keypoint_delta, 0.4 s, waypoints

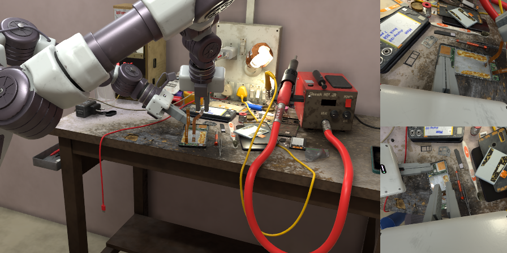R 42 385 1111, 5 89 46, 99 0 -10, 11. L 18 452 1176, 84 54 -8, -10 1 -99, 0. Camera 462, 1 36 93, 100 -2 0

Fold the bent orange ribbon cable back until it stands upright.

R497497464504500497495501498 L501511500497504499497504499
